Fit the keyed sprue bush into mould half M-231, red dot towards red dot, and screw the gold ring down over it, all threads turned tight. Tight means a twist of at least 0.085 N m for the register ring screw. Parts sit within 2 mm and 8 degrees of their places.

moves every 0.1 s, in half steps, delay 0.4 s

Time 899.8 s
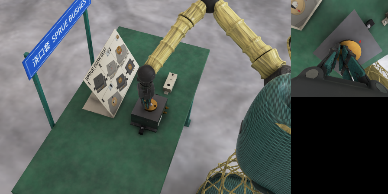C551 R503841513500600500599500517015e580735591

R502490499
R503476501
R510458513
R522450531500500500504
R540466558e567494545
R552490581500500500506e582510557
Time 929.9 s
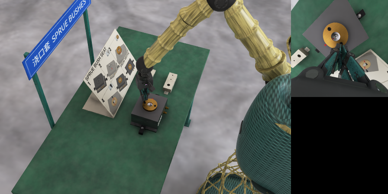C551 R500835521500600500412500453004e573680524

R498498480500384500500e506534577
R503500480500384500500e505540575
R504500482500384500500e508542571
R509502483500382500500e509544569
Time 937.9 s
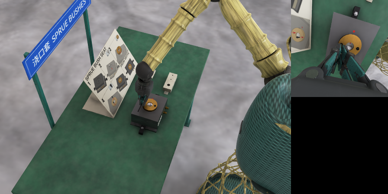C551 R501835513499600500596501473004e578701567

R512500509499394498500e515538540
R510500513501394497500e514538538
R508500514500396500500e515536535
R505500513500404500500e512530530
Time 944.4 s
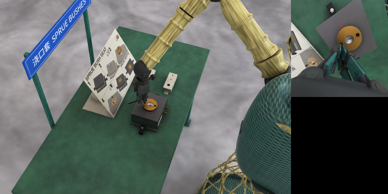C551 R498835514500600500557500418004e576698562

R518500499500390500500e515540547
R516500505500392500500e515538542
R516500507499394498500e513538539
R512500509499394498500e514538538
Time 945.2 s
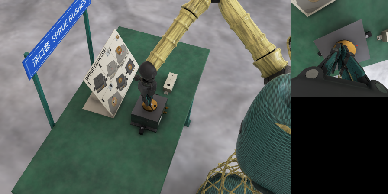C551 R505835513500600500581500559004e582713581

R502502508500448500500e505516513
R499502503500476500500e501508506
R500504500
R501506497
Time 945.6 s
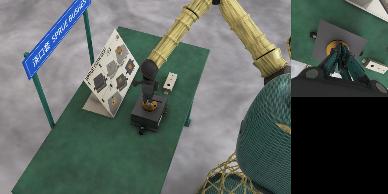C551 R507835517500600499511501599004e586722589

R501506497500502500500
R501506497502508499500
R499504498500510500500
R500502500500506500500
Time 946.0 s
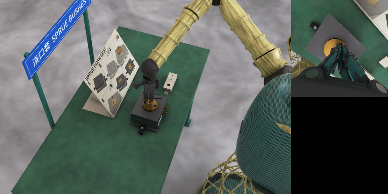C551 R507836518500600499494500600004e586723590

R500500500
hold
hold
R500500496500526500500
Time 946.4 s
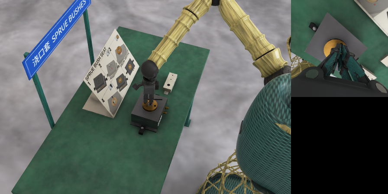C551 R507837517500600500499500600004e585723589

R500500491500556500500e492486486
R497500486503580501500e488480479
R494500485502594499500
R490500487500600500500
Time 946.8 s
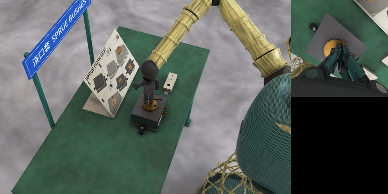C551 R507837517500600499507501600004e585722589

R489500488499604503500e486468467
R485500490501608502500e485468465
R483500494500608500500e485466460
R483500498500608500500e485464458
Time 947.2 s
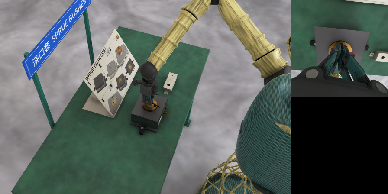C551 R505837514500600500567500574004e582716582

R482500501501608502500e487462457
R482500505501610502500e487460452
R484500509503614501500e488458447
R486500512503616501500e490456441
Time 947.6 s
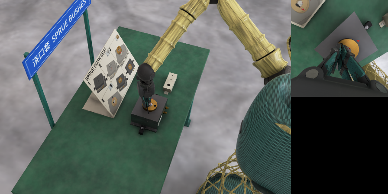C551 R503837512501600499599499512004e579711576

R488500516503618501500e490454437
R492500518503618501500e491454434
R496500518503616501500e491454431
R501500518503616501500e491454427
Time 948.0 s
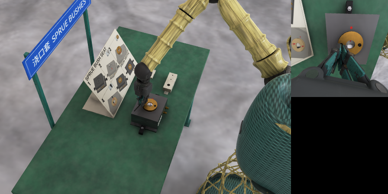C551 R499837514500600499566499425004e576701564

R505500518504616500500e490456421
R508500518503618498500
R513500515502618499500
R514500513502616499500
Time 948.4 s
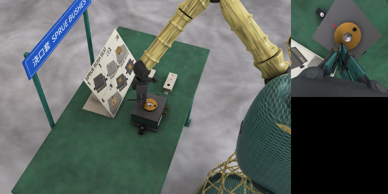C551 R497837517499600498495498400004e575694554

R517500509503616498500e490472409
R518500504503616498500e492476408
R519500501502616499500e491478406
R519500496502610499500e490484409
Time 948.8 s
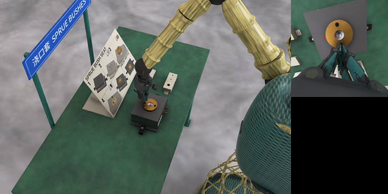C551 R500837521499600498413498451004e573684534

R513500495503590498500e491490423
R510498497502562499500e494496444
R506494499500532500500e499496470
R503490501
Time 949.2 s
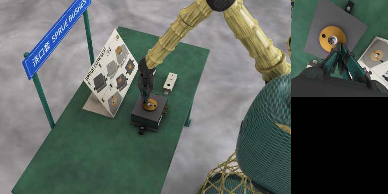C551 R504837521499600499406499535004e571679516

R501490502
R499492498502490499500
R495496498501470497500
R490498503499446498500
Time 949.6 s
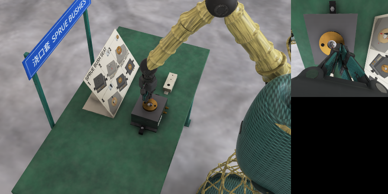C551 R505836520499600499421499561004e571678509

R488500507500416500500e506510572
R484500504500396500500
R484500500500388500500
R483500494500388500500
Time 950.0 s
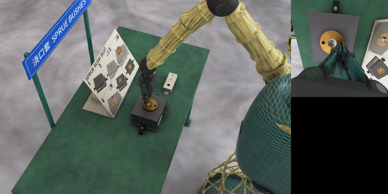C551 R504835521500600500409500542004e572678512

R483500491500388500500e507528586
R485500490499388498500
R487500489499388498500
R491500484498388501500
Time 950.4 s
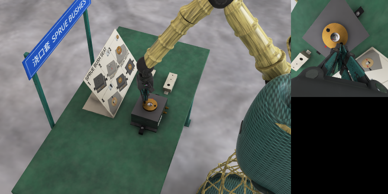C551 R500835521500600500407500462004e573682530

R495500480498386501500e507540574
R500500479500386500500e505542570
R502500483500388500500e506542563
R506500483500388500500e507542561
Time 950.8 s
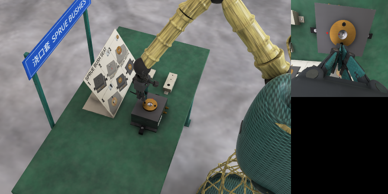C551 R498835519500600500468500405004e575689547

R511500482500388500500e509542557
R513500486500388500500e510542554
R515500489500388500500e511542551
R517500493500388500500e511540549
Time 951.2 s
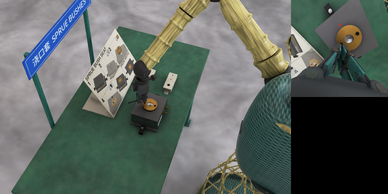C551 R498835515500600500551500414004e576698561

R519500496500390500500e512538546
R517500502499396498500e513536543
R513500502499416498500e511530533
R510502501500440500500e508522523
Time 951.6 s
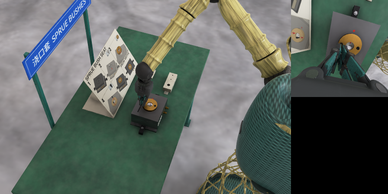C551 R501835512499600500598501481004e578707572

R505502502500468500500
R502502499500490500500
R499506498
R499506498500502500500
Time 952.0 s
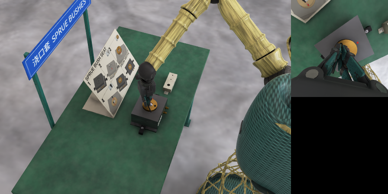C551 R504835513500600500590500544004e581713580

R499506498500508500500
R499506498500510500500
R498506501500508500500
R498502501
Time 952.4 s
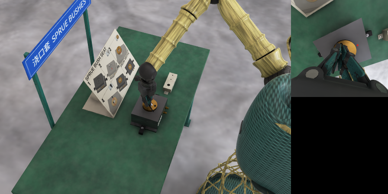C551 R504836513500600500588500548004e581714580

hold
R500500500
R498500501500506500500
R495500498500532500500
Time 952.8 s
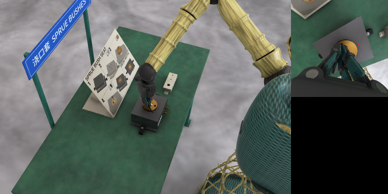C551 R504837513500600499590500543004e580714580

R491500496503560501500e491480475
R486500496503586501500e487472464
R482500501500604500500e485464458
R481500504500614500500e485462453
R483500507501616502500e488460450
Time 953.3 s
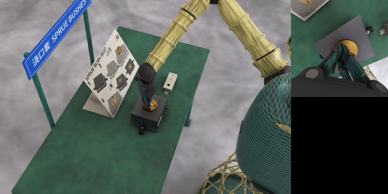C551 R503837512500600499596500527004e579712577

R485500511504616503500e490456446
R488500516503618501500
R492500518501618502500
R496500518501616502500e493454435
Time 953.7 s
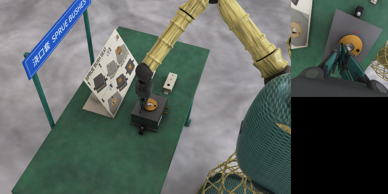C551 R500837513501600499587499451004e576704568

R499500519503616501500e493458430
R504500519503616498500e492458424
R508500518503616498500e492458420
R512500516503616501500e491458415
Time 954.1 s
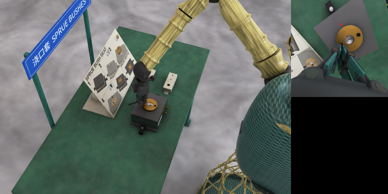C551 R498837516500600499527499404004e575697559

R516500512503618501500e492462413
R518500511502618499500
R519500505503616498500
R519500501503612498500
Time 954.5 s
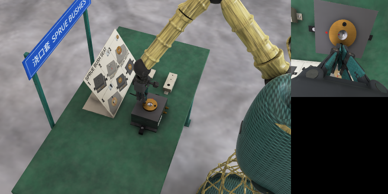C551 R498837520500600499434499425004e573686541

R515500498503596498500e492486420
R512500498502574499500e494492444
R506496499502540499500e499492466
R503490501502512499500
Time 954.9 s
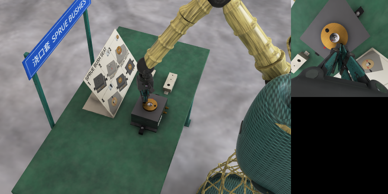C551 R502837521499600499400499504004e572680522

R501490502
R500492500500496500500
R497496499500476500500
R492498502499450498500
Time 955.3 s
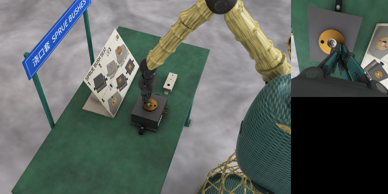C551 R504837521499600500412499547004e572679514

R488500502499420498500
R483500503499398498500
R483500498500390500500
R483500494498388501500e507528586
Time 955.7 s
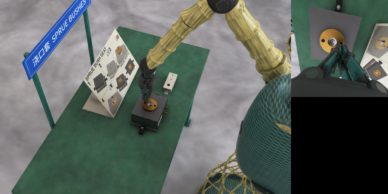C551 R504835521499600501407499536004e573679518

R484500488500388500500e506532588
R486500487500388500500e505536582
R489500485500388500500e504538573
R494500481500386500500
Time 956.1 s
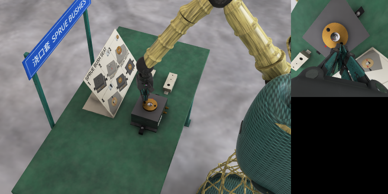C551 R500835521500600500408500462004e574683534

R497500479500386500500
R501500481500388500500e507544565
R505500484499388498500e508546567
R507500484499388498500e508544560
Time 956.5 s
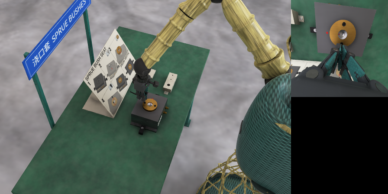C551 R498835519500600500458500409004e575689547

R512500484500388500500e507542553
R515500487500386500500e511540551
R517500490500386500500e511538549
R518500495499388498500e512540546
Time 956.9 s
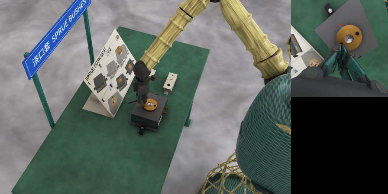C551 R498835515500600500542500409004e576698561

R518500499499390498500e514538545
R517500502500394500500e516536541
R514500504500412500500e514528533
R511500503500434500500e509522525
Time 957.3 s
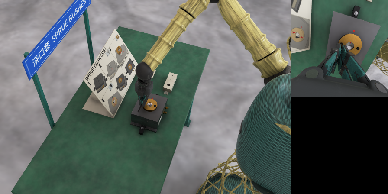C551 R501835512500600500598500483004e579709575

R505502502500462500500e505512513
R502504499
R499504498
R499504498500502500500
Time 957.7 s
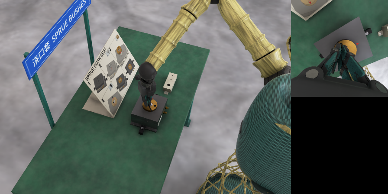C551 R504835513500600500588500547004e581714581

R500506500500506500500
R499506498500510500500
R499504498500508500500
R500502500
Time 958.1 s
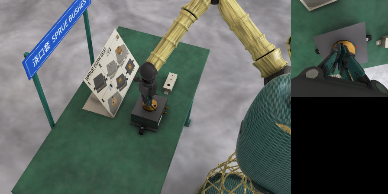C551 R505836513499600500579500561004e581716582

hold
hold
R496500497500528500500
R491500496500560500500e490482478
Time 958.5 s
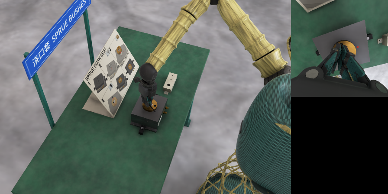C551 R505837513500600500582500557004e581716582

R485500494502584499500e485476469
R485500497500598500500e484470463
R484500500501606502500e486464459
R484500504501610502500e486464455
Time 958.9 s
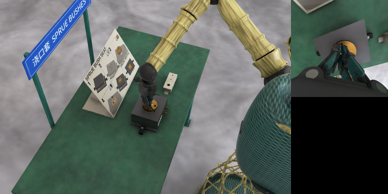C551 R504837513499600499590501544004e580714580

R484500509500614500500e489460451
R484500512502616499500e488458447
R488500516503616501500e488456442
R492500518503616501500e492454440
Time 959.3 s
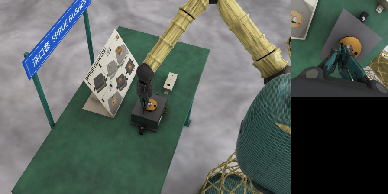C551 R501837512500600499598500481004e578709574

R496500518503616501500e493454435
R500500521503618501500e492454429
R504500519503618501500e493454426
R507500517503616498500e491456423
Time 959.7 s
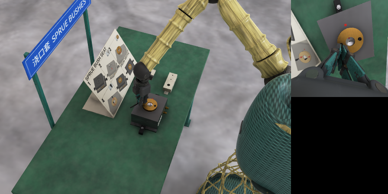C551 R498837515500600499549499413004e575701564

R510500513503602498500e493462426
R510500510502580499500
R509500508502566499500
R508500507502560499500
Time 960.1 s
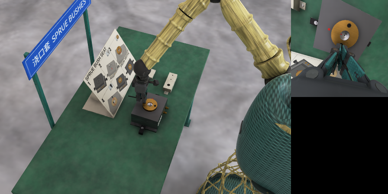C551 R498837519499600499452498412004e574690547

R509500504502554499500
R508500502502548499500
R506500503502542499500e496492472
R505500502501534497500
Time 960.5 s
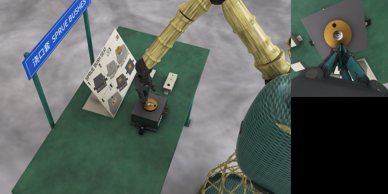C551 R500837521499600499411499454004e573684536

R504500503499526498500
R504500503500518500500
R503500501500512500500
R501500502
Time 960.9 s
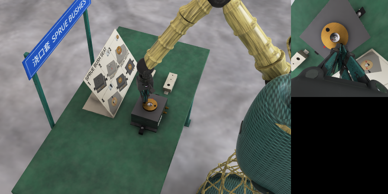C551 R501837521499600500401499484004e573682529

hold
hold
R498500501500490500500
R497498502500480500500
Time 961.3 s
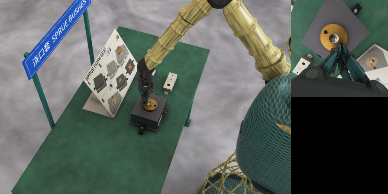C551 R502837521499600501400499495004e572682527

R497494502497484499500
R499490503
R501486502
R501488497503494501500
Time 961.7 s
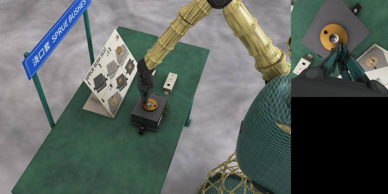C551 R502837521500600501400500490004e572682528

R499492494502468499500
R500496491500436500500
R501498490500408500500e512520567
R503498485500392500500
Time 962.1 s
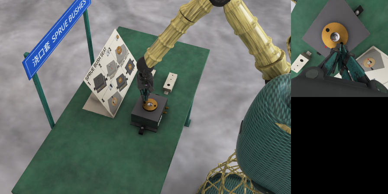C551 R501835522500600500401500485004e574681530

R504498479499386498500
R506498474499384498500e511534576
R510498474500384500500e510538575
R515498478498384501500
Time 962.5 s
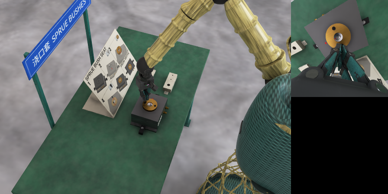C551 R501834520499600500423500437004e576684542

R520498478497384499500
R525500475500382500500e512538558
R527498475500382500500e513538555
R532498480500384500500e514538554
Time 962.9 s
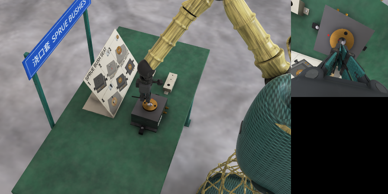C551 R503834515500600500500500400004e579692557

R534498483500384500500e515538551
R536500487499386498500e516536548
R530498492499400498500e516528541
R523498496500422500500e513522532
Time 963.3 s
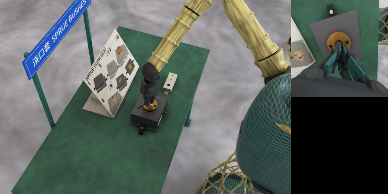C551 R508834510500600500570500429004e581698566

R514500497500456500500e506516519
Re501508506
R500500500500498500500
hold
